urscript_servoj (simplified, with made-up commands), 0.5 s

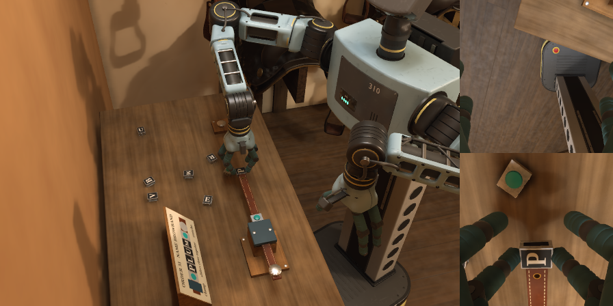R joints 101 52 -112 123 -92 75 90, 387 -167 69, 0 0 -100, -94 34 0, 44, tips 19 -30 131, 19 30 131, -19 21 134, -19 -21 134. L joints 133 64 -112 115 114 -98 139, 400 261 269, 0 0 -100, 0 -100 0, 112, tips 19 66 131, 19 -66 131, -19 -66 131, -19 66 131. Torso joints 715. Base. Camera 924 654 1071, -38 -61 -70, -84 54 -1
right: servoj([1.7554, 0.9035, -1.9461, 2.1488, -1.6020, 1.3130, 1.5753])
right: rq_move(156)
right: set_thumb([0.019, -0.030, 0.131])
right: set_index([0.019, 0.030, 0.131])
right: set_middle([-0.019, 0.021, 0.134])
right: set_ring([-0.019, -0.021, 0.134])
left: servoj([2.3298, 1.1136, -1.9543, 2.0061, 1.9896, -1.7158, 2.4313])
left: rq_move(0)
left: set_thumb([0.019, 0.066, 0.131])
left: set_index([0.019, -0.066, 0.131])
left: set_middle([-0.019, -0.066, 0.131])
left: set_ring([-0.019, 0.066, 0.131])
set_torso([0.715])
set_base([0.000, 0.000, 0.0000])

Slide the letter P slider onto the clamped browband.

right: servoj([1.6995, 0.5921, -1.8822, 1.9267, -1.5555, 1.3046, 1.6631])
right: set_index([0.019, 0.029, 0.131])
right: set_middle([-0.019, 0.009, 0.131])
right: set_ring([-0.019, -0.010, 0.131])
left: servoj([2.3254, 1.1172, -1.9579, 2.0125, 1.9839, -1.7091, 2.4325])
set_torso([0.718])
set_base([0.000, 0.000, -0.0001])
